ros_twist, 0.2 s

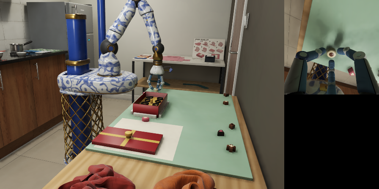R 354 81 36, -1 0 -100, -9 -100 0, 36, tips 0 -27 147, 22 13 146, -23 13 146. Base. Camera 670 -1344 424, -27 92 -29, 96 28 2

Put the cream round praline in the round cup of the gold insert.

twist: {linear: {x: -0.001, y: 0.001, z: -0.022}, angular: {x: 0.00, y: 0.00, z: 0.00}}
gripper: {position: 0.037}
thumb: {thumb_x: 0.000, thumb_y: 0.000, thumb_z: 0.000}
index: {index_x: 0.000, index_y: 0.000, index_z: 0.000}
middle: {middle_x: 0.000, middle_y: 0.000, middle_z: 0.000}
cmd_vel: {linear: {x: 0.000, y: 0.000}, angular: {z: 0.00}}
